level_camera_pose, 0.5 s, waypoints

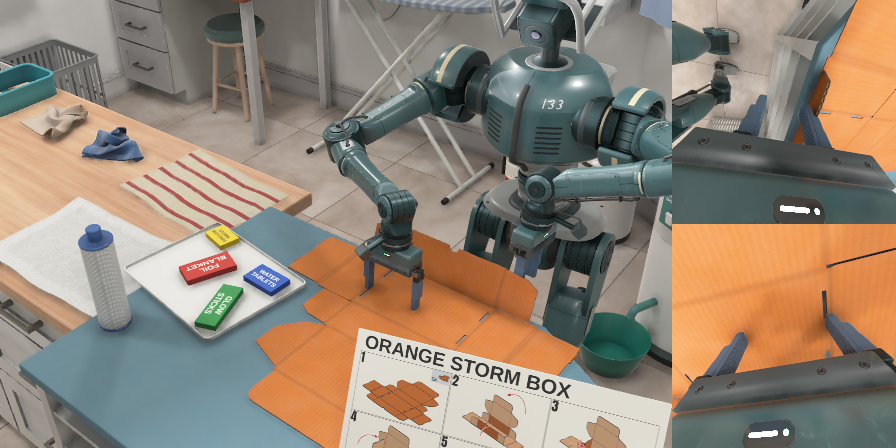R 77 1071 1335, -5 100 -6, -77 0 64, 109. L 351 1023 1319, -11 99 -10, -63 -14 -76, 47. Base. Camera 1086, -2 55 83, 100 4 0
R519768584495600494423500564109 L588756580489599490437486424047 B500500500

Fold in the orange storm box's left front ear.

R519773585493600497423497564110 L582763569492599490437487424088
